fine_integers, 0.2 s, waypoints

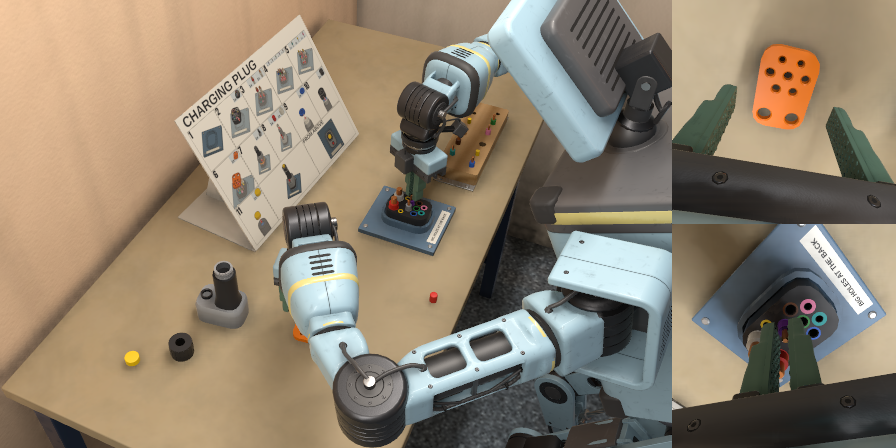R 470 -26 76, 0 -1 -100, -92 40 0, 9. L 502 307 45, 0 -1 -100, 96 27 0, 76. Base. Camera 42 988 1091, 36 -60 -71, -86 -52 0
46969,-2595,7573,17252,-26198,66,920,50214,30673,4518,18946,24996,-58,7561,0,0,0

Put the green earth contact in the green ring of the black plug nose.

46755,-4500,9136,18751,-25150,73,2220,50190,30665,4562,19146,24844,-16,7561,12,51,-6
